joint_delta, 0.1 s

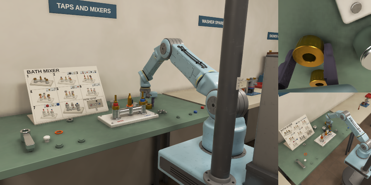R joints 9 57 -1 71 -16 61 -12, 692 -103 22, 0 0 -100, 24 97 0, 47. Torso joints 532. Base. Camera -388 697 397, 80 -56 -21, -57 -82 1

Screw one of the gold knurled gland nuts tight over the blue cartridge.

R510474522510472519417490 B500500500
